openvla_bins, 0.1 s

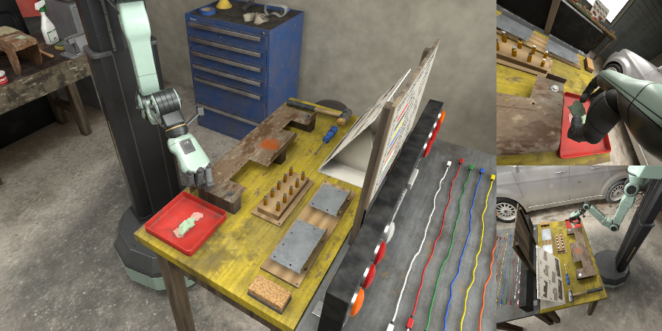R -145 58 1080, 1 78 63, 55 52 -65, 20, tips 23 29 129, 23 82 130, 8 53 77, -13 51 67. Base. Camera 1628, -1 -78 -63

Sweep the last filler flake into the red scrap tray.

125 132 123 128 117 119 10 128 128 128 128 128 128 128 128 128 128 128 128 128 128 128
